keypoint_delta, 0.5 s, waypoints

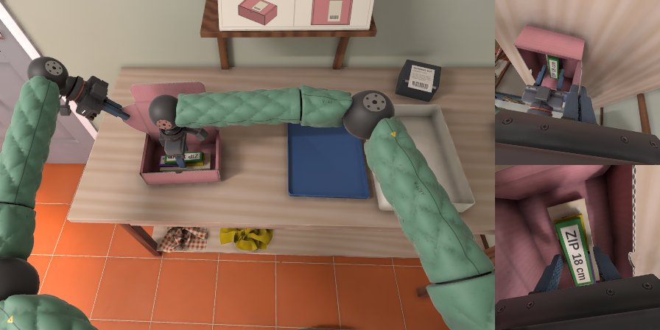R -229 807 524, 0 100 0, 2 0 -100, 52. L -385 689 598, 64 76 1, -2 0 100, 2. Base. Camera 856, -3 86 52, 100 3 0

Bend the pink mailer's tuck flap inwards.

R464348501500500500500500500 L500501500500500496500500505 B500500500
